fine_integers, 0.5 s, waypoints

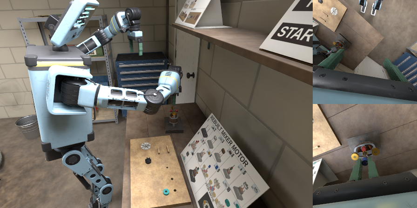R 569 -208 1010, 0 0 -100, 54 84 0, 16. L 432 11 1317, 0 0 -100, 0 100 0, 110. Base. Camera -54 -992 1547, 46 74 -48, 84 -54 -2
56925,-20807,101043,8872,30126,-25,1591,43164,1091,131700,1,-31395,-9,11000,0,0,0

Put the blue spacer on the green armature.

56973,-20806,100477,8870,30123,-7,598,43165,1099,131696,2,-31392,-4,11000,27,24,6
